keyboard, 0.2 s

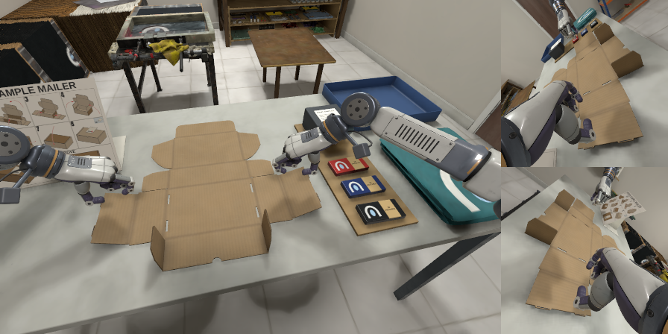R 113 475 434, -8 100 0, -100 -8 1, 24, tips 17 21 106, 16 75 107, 6 44 74, -10 40 66, -21 39 60. L -325 476 355, 8 100 3, -93 9 -35, 24, tips 17 -21 106, 17 -75 107, 6 -44 74, -10 -40 66, -21 -39 60. Base. Head -12 46. Camera 552, 0 72 70, 100 0 0

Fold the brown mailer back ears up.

R> a11 f5 w34 e3 L> a1 f5 w36 q3 z2
